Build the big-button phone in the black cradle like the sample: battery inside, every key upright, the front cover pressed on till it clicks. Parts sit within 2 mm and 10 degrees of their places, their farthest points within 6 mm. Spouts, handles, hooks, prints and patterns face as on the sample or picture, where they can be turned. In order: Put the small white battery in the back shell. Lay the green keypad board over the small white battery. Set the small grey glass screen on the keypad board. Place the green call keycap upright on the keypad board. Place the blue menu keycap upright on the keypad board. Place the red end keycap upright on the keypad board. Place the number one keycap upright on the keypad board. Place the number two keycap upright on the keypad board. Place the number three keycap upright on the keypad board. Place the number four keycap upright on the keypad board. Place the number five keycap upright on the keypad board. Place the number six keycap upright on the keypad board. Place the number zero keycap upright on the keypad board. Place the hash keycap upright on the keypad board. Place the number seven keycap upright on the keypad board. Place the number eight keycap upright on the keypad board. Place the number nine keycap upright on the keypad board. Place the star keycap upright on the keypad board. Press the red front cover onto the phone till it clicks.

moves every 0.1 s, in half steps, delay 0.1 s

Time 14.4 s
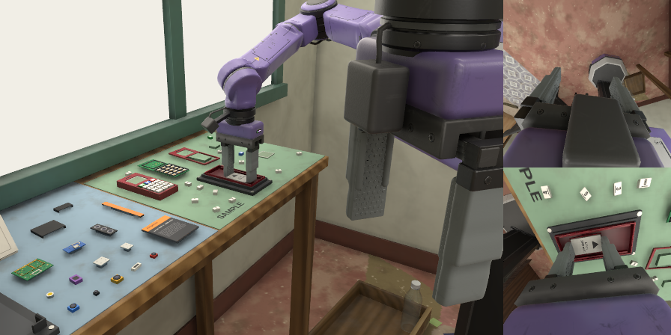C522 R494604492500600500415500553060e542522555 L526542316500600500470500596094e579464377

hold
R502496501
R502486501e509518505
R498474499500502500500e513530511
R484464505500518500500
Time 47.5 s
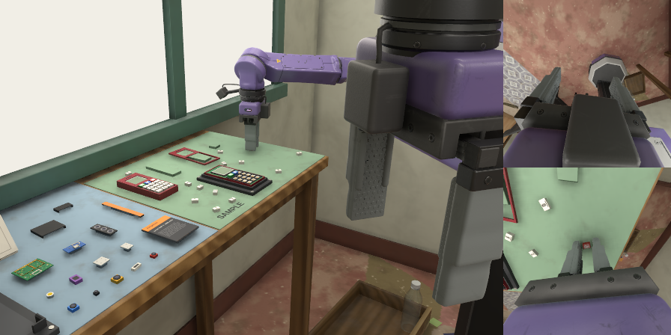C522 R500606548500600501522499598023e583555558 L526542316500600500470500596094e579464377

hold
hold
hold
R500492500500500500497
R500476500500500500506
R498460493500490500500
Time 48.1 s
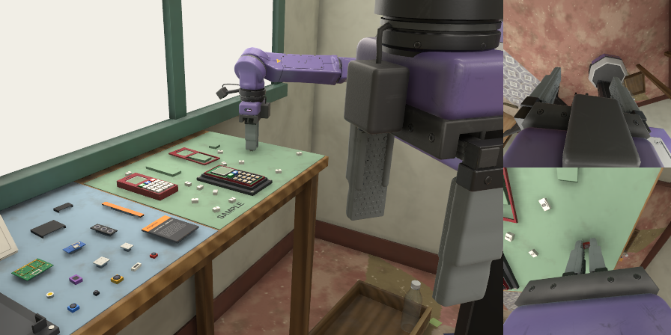C522 R500606548500600501522499597013e583555558 L526542316500600500470500596094e579464377

R498450482500472500500
R495456465500446500500
R493472445500416500500
R490488431501392498500
R490496425499380497500
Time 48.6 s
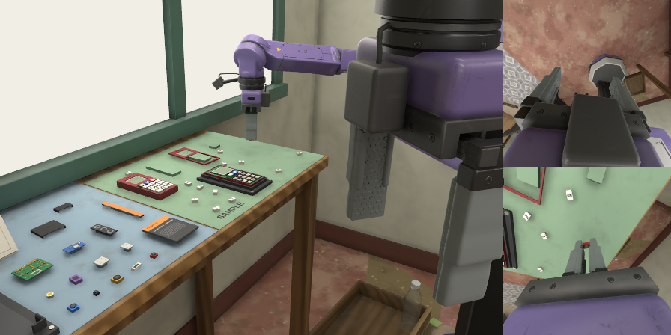C522 R499597541499600501486499599013e580548560 L526542316500600500470500596094e579464377

R488498422498376499500
R491500421498376499500
R491500421498376499500
R490500423500376500500
R488500422500376500500
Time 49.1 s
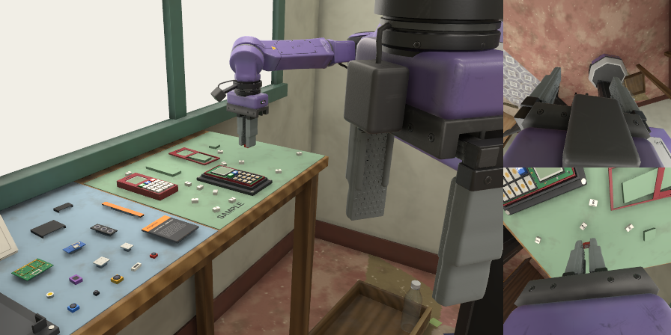C522 R497597526500600501417500556013e573542562 L526542316500600500470500596094e579464377

R488500422500376500500
R489500420498376499500
R491500421498376499500
R490500425498380499500
R490502429500384500500
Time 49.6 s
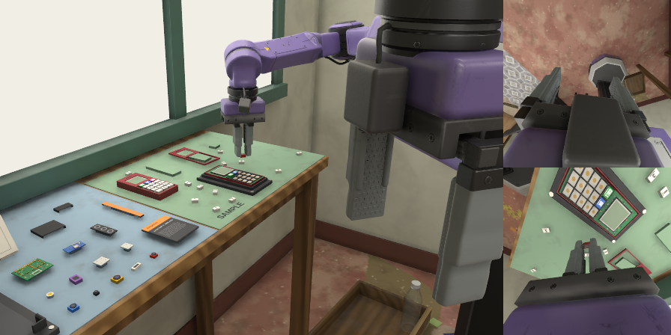C522 R494597509500600500406500466013e560536561 L526542316500600500470500596094e579464377

R491504440500404500500
R495508458500436500500
R497510478500466500500
R501510492
hold
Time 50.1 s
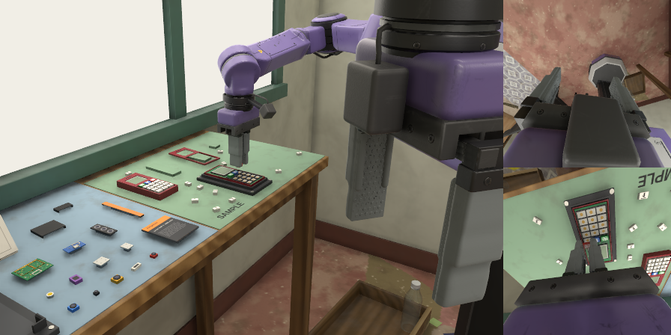C522 R493599497500600501445501417013e549532558 L526542316500600500470500596094e579464377

R500504500
hold
R500500500500500500500
hold
hold
R499504502
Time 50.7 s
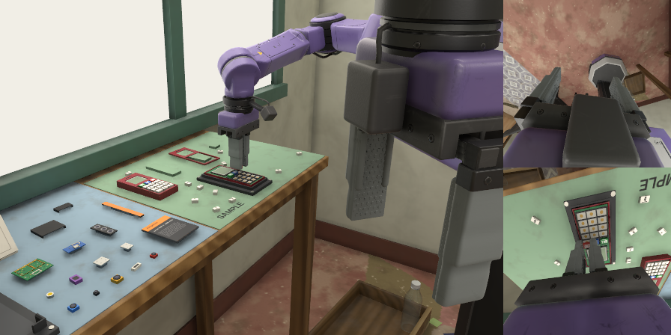C522 R493600497500600501446500416013e549532558 L526542316500600500470500596094e579464377

R499508502
R499510502
R500510500
R500506500
hold
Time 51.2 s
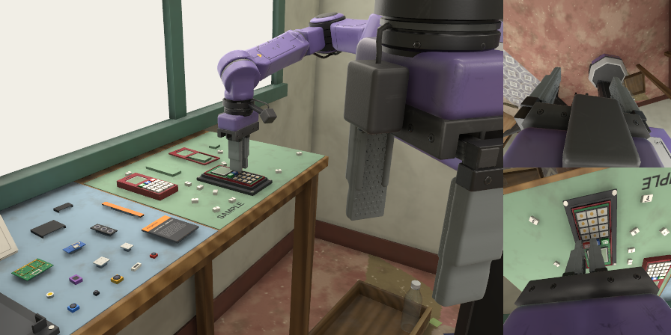C522 R493601497500600501446500416013e549532558 L526542316500600500470500596094e579464377

hold
R500500500500500500510
R500500500500500500505
R500498500
R500490500
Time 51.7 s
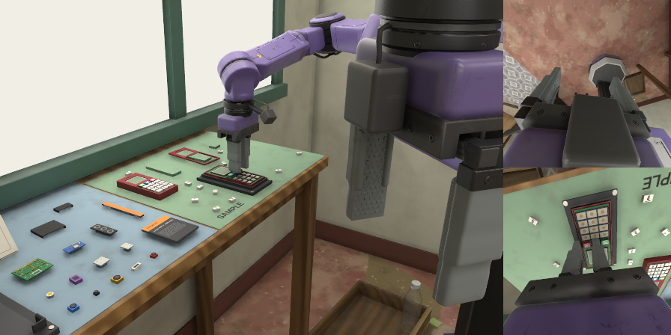C522 R493601497500600501446500416018e549532558 L526542316500600500470500596094e579464377

R499482496
R496478482500504500500
R491478459500512500500
R481486424500522500500
R473492394500530500505
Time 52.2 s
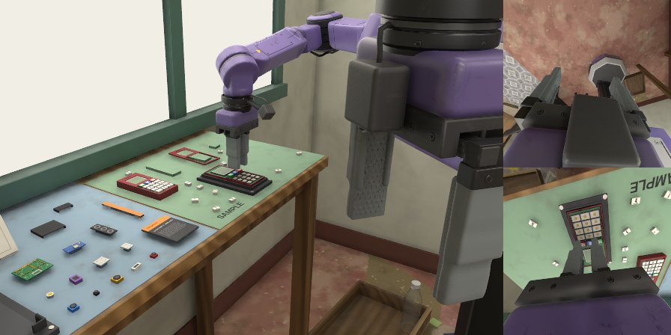C522 R492598493500600501443500418018e546531557 L526542316500600500470500596094e579464377

R467498373500534500500
R467502366497538501500
R470508370497536501500
R473512381497534501500
R481518413498524499500
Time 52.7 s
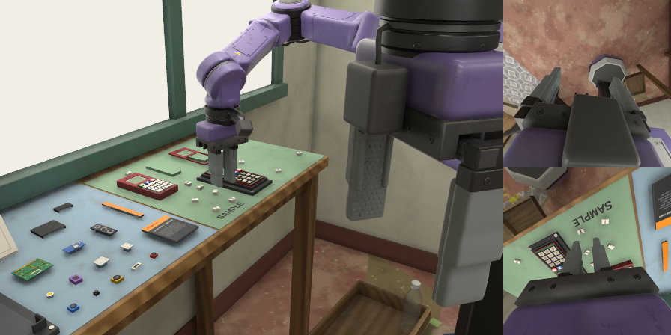C522 R485598467500600501424501435023e523522541 L526542316500600500470500596094e579464377

R486522447497514501500
R493520477497506501500
R498516493
hold
R500504500500500500500
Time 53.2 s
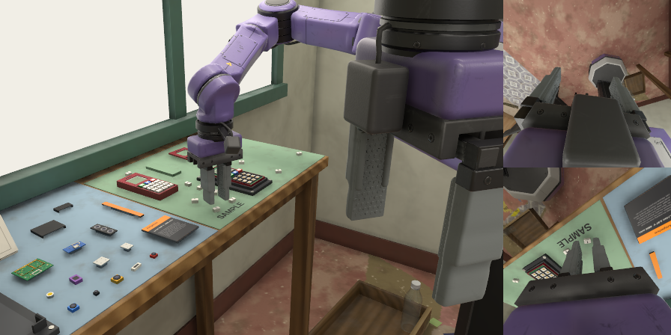C522 R483602457500600500418500442023e515522531 L526542316500600500470500596094e579464377

hold
hold
hold
R500508500500502500500
R498516499500504500500
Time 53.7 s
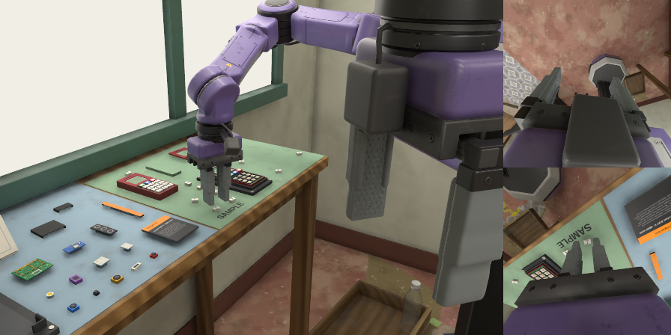C522 R483602457500600500418500442023e515522531 L526542316500600500470500596094e579464377

R498522499
R498522499
R500516500
hold
hold
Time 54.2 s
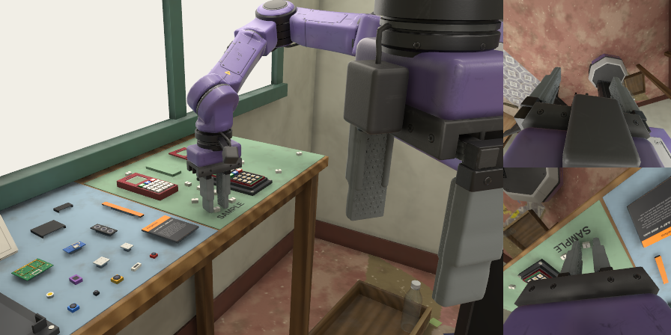C522 R482606457500600500417500444023e514524530 L526542316500600500470500596094e579464377

hold
R500500500500500500487
hold
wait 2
R502498501
R502488501500500500497
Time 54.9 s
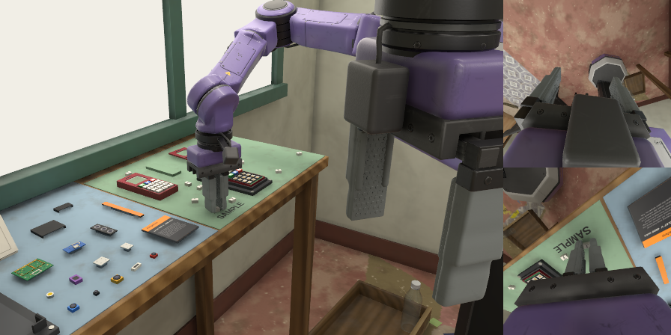C522 R482606457500600500417500444013e514524530 L526542316500600500470500596094e579464377

R501474503500500500506
R502458511500496500500
R508452526500490500500
R515460556500480500500
R524476586500468500500e564504574
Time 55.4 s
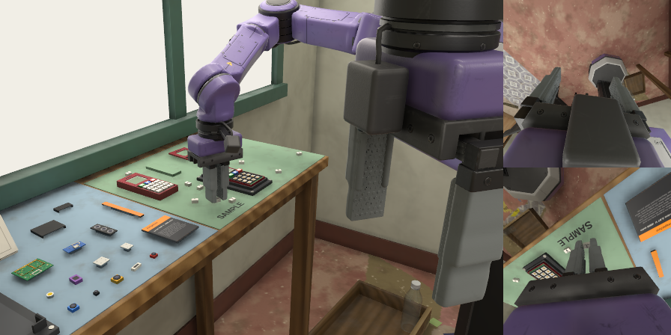C522 R483600459500600500419500442013e516522533 L526542316500600500470500596094e579464377

R529488609500460500500e581520585
R530496616501456498500
R531502608503460499500
R526506591503466499500
R517510561503476499500
